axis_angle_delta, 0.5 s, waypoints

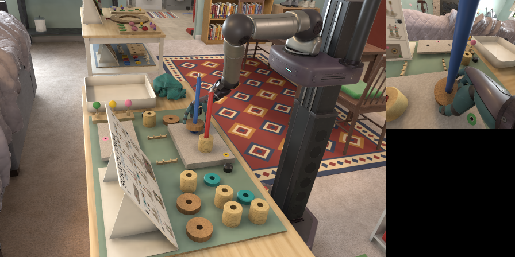R 451 -69 79, 25 40 -88, 85 -53 -1, 51, tips 16 3 124, 15 92 125, 6 45 63, -10 43 56, -22 41 51. Base. Camera 881 1063 773, -30 -81 -51, -95 31 8

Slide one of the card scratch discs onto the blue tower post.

position: -0.1 0.0 -2.4; rotation: -0.93 0.15 -0.33 0.2; gripper: 3.5; thumb: 0.0 1.0 0.1; index: 0.0 -1.0 0.1; middle: 0.0 0.0 0.0; ring: 0.0 0.0 0.0; little: 0.0 0.0 0.0
base: 0.0 0.0 0.0
